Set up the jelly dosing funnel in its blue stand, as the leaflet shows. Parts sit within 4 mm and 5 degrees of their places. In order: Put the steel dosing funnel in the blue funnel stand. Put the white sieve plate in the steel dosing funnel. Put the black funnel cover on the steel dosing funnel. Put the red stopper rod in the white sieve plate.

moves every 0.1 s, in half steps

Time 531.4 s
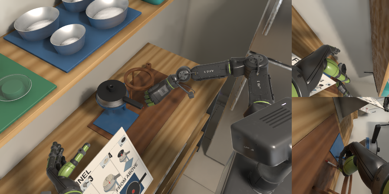C550 R514741447450579536443502418000t517540606i520551608m507544569r490541561l478540555e620680441 L454668341523488597587457474096t515512623i521394624m504394625r487393622l472396602e487715236

R512404516493500478500i500498499
R504404527494502474500t501502499
R487418536495502472500
R474436545495502472500r500500499
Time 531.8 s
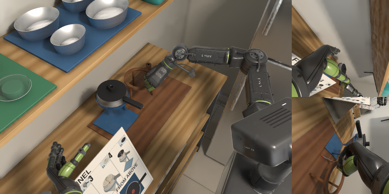C550 R514723454466588533444510418000t518539606i519551608m507544568r490541561l478540555e616674441 L454668341523488597587457474096t515512623i521394624m504394625r487393622l472396602e487715236

R471456541494502477500i500499499e421460503
R475474530497502485500t500501499
R487486516500500491500
hold
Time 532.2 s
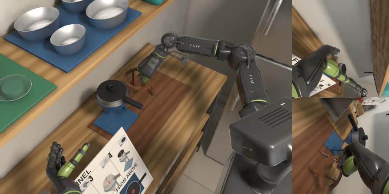C550 R510719460477592531444514418000t517539606i519551608m507544568r490541560l478540555e603668442 L453668341523488597587457474096t515512623i521394624m504394625r487393622l472396602e487715236

hold
R501498498
hold
R501498498
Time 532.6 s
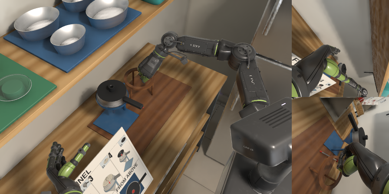C550 R510719460476592532444514418000t517539606i519551608m507544568r490541560l478540555e602668442 L454668341523488597587457474096t515512623i521394624m504394625r487393622l472396602e487715236

R504498500500502500500 L502498501 B500500502
R508498502 L503498504500502500500 B500499504
R511498501 L502498505 B499499505
R514498503500502500500t500502499 L502498508500502500500 B499499506
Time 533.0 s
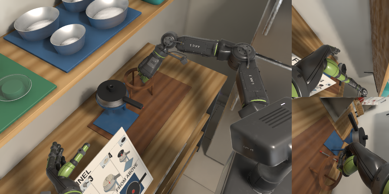C550 R510719460477592531444514418000t517539606i519551608m507544568r490541560l478540555e602668442 L454668341523488597587457475096t515512623i521394624m504394625r487393622l472396602e487715236

R516496504502504501500 L503498511500504500500 B499499507
R516496504502504501500 L502498513500504500500 B500498509
R518498505500504500500 L501498514500504500500 B499498511
R521498507498506499500 L502498517500504500500 B499497512
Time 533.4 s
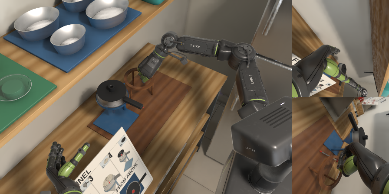C550 R510719460476592532444514418000t517539606i519551608m507544568r490541560l478540555e603668443 L454668341523489597587457474096t515512623i521394624m504394625r487393622l472396602e489715237

R525498508500506500500 L503498518500504500500 B499497513
R530498508500506500500i500498499 L505498519502506501500 B499497514
R530498509500506500500 L503498523502506501500 B499497515
R530496509500506500500 L501498522500506500500 B499497516
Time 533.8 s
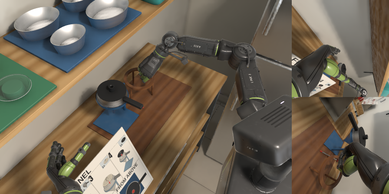C550 R510719461476592532444514418000t517539606i519551608m507544568r490541560l478540555e604670445 L454668341523488597587458474096t515512623i521394624m504394625r487393622l472396602e491715238

R531496511500506500500 L501498524500508500500 B498497518
R533498512500508500500 L502498526500508500500 B498496519
R535496512500508500500 L505498528500506500500 B498496519
R538496512500508500500 L505500531500508500500 B499496520
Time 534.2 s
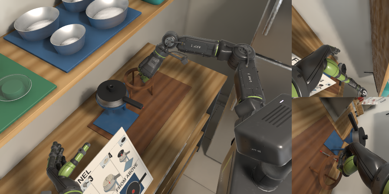C550 R510719461476592532444514418000t517539606i519551608m507544568r490541560l478540555e604672447 L454668341523488597587457474096t515512623i521394624m504394625r487393622l472396602e494715239

R538498513500508500500 L502498531500508500500 B499496521
R538498513500508500500 L502498531500508500500 B498496522
R540498513500508500500 L503498532500508500500 B498496523
R544496512500510500500 L505496532500508500500 B498495523
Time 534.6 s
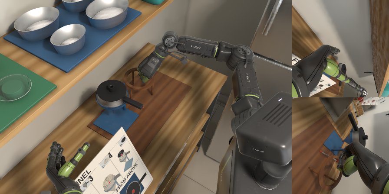C550 R510719460476592531444513418000t517539606i519551608m507544568r490541560l478540555e604675449 L454668341523488597587457475096t515512623i521394624m504394625r487393622l472396602e498714241

R543496515500510500500 L504498532500510500500 B498495523
R544498517500510500500 L504498535500510500500 B498495524
R543498515500510500500 L503498535500508500500 B498495524
R544498514501510499500 L503500535500510500500 B498495524
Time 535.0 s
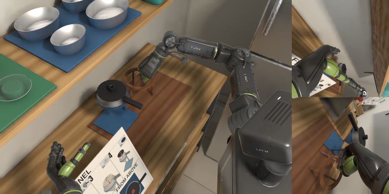C550 R510719461476592532444513418000t517539606i519551608m507544568r490541560l478540555e605679451 L454668342523489597587457474096t515512623i521394624m504394625r487393622l472396602e502713243

R544496515501510499500 L503498534501510501500 B498496525
R544496516500508500500 L504498535500508500500 B498496525
R544498514500510500500 L504498535500508500500 B498495524
R543498514500510500500 L503498535500510500500 B498495524
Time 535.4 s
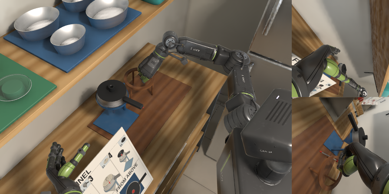C550 R510719460476592532444514418000t517539606i519551608m507544568r490541560l478540555e604684452 L454668341523488597587457474096t515512623i521394624m504394625r487393622l472396602e506712245

R544498517500510500500 L505498536500510500500 B498495524
R543498516500508500500e528524492 L506498534500510500500 B498495524
R543498514500508500500e525526492 L504498533500508500500 B498495523
R541496513500510500500e527524492 L502498532500508500500 B498496523
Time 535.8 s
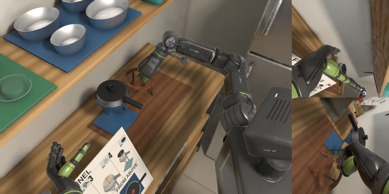C550 R510719461476592532444513418000t517539606i519551608m507544568r490541560l478540555e603689453 L454668341523488597587457474096t515512623i521394624m504394625r487393622l472396602e510711247

R541498514502510499500 L503498530500508500500 B498496522
R540496513500508500500 L504496529500508500500 B498496522
R538498512500508500500 L505498531500508500500 B499496521
R536498514500508500500 L504498531500508500500 B499496520
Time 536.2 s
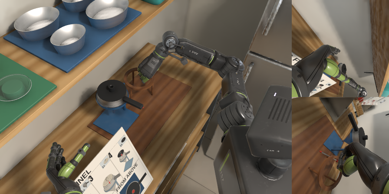C550 R510719460476592532444514418000t517539606i519551608m507544568r490541560l478540555e601694453 L454668341523489597587457474096t515512623i521394624m504394625r487393622l472396602e514709249

R534498511499508498500 L502500528500506500500 B498496519
R533496510499508498500 L502498525500506500500 B498496518
R534496509502506499500e516518492 L505496523501506502500 B499497517
R530498510502506499500 L505496523501506502500 B499497516
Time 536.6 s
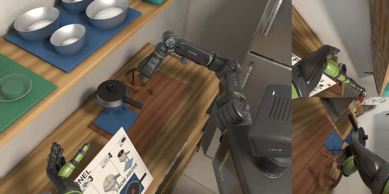C550 R510719460476592532444514418000t517539606i519551608m507544568r490541560l478540555e599697454 L454668341522488597587458475096t515512623i521394624m504394625r487393622l472396602e517708251

R526498508500506500500 L502498520500506500500 B499497515
R526498508500506500500 L504498519500506500500 B499497514
R525498509500504500500 L504498519500504500500 B499498512
R522496506500504500500 L503498514500504500500 B499498511
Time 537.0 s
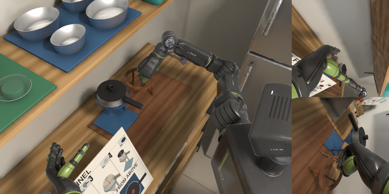C550 R510719460476592532445514418000t517539606i519551608m507544568r490541560l478540555e598699453 L453668341522488597587457475096t515512623i521394624m504394625r487393622l472396602e519707253

R518496504500504500500 L504496512500504500500 B499498510
R515496503500504500500 L503498510 B499498508
R515498503 L503498510500502500500 B499499507
R513498503500502500500 L504498507 B499499505
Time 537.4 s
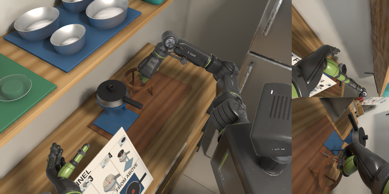C550 R510719460476592531445514418000t517539606i519551608m507544568r490541560l478540555e598700453 L454668341522489597587457475096t515512623i521394624m504394625r487393622l472396602e520706254

R509498500 L504496503500502500500 B500499504
R506496499 L503498501
R504496500 B500500501
hold
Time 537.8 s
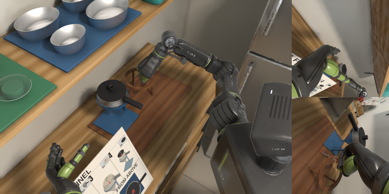C550 R509719460476592531445514418000t517539606i519551608m507544568r490541560l478540555e597701453 L453668341522489597587457475096t515512623i521394624m504394625r487393622l472396602e520706254

R504498498
hold
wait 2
Rt500500502i499502504
Rt501491511i497517515m500500502r500500501
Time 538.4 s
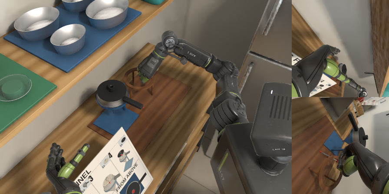C550 R510719460476592531445514418000t517539606i519551609m507544568r490541560l478540555e598701453 L454668341522489597587457475096t515512623i521394624m504394625r487393622l472396602e521706254

Rt499469519i495538518r500500502l501500501
Rt496455515i497547511m499501504r500499504l500500502
Rt499461506m499500505r500499505l501499503
Rt499480499r500499503l500499503
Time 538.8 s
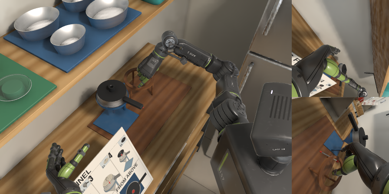C550 R510719460476592531445514418060t515497625i514600626m506544572r490540564l479540557e598701453 L454668341522489597587457475096t515512623i521394624m504394625r487393622l472396602e521706254

Rt500491498i501506498r500500502l500500502
Rl500500501
Rt500502500i500499500
R491498509t500511501i500488500
